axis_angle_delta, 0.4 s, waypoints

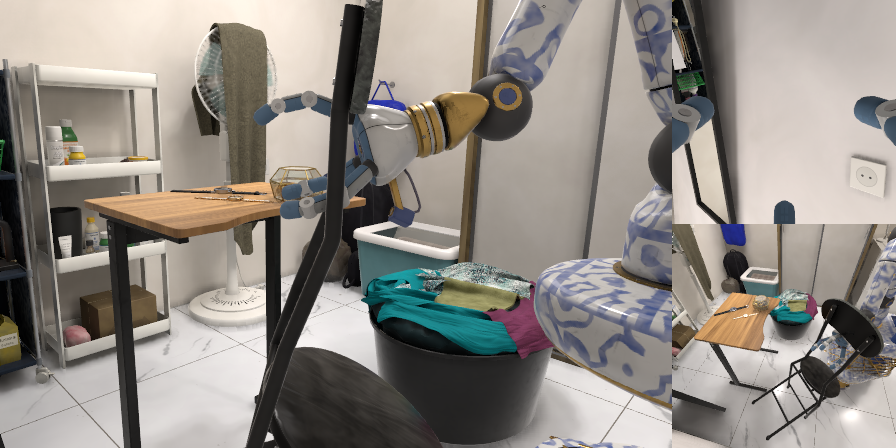R 380 452 814, 64 71 -30, -55 69 47, 110, tips 0 -63 147, 55 31 146, -54 32 146. Base. Camera -40 821 875, 66 -72 -21, -73 -68 2

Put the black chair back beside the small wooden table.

position: 1.8 -2.2 0.0; rotation: -0.37 0.37 0.85 6.4; gripper: 11.1; thumb: 0.0 0.0 0.0; index: 0.0 0.0 0.0; middle: -0.1 0.0 0.0
base: 0.0 0.0 0.0
